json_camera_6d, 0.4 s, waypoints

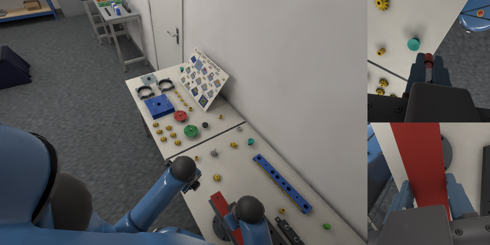R 194 392 663, 0 62 79, 88 -37 29, 50. L 29 258 695, 12 53 84, -69 65 -31, 13. Base. Camera 908, 0 -62 -78
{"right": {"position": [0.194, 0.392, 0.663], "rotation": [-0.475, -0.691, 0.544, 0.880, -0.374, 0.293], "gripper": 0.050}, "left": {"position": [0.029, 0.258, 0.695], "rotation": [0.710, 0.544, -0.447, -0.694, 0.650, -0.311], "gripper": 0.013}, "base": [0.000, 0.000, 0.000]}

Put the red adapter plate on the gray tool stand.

{"right": {"position": [0.194, 0.398, 0.671], "rotation": [-0.468, -0.690, 0.553, 0.884, -0.366, 0.291], "gripper": 0.037}, "left": {"position": [0.029, 0.258, 0.695], "rotation": [0.710, 0.544, -0.448, -0.694, 0.650, -0.311], "gripper": 0.006}, "base": [0.000, 0.000, 0.000]}
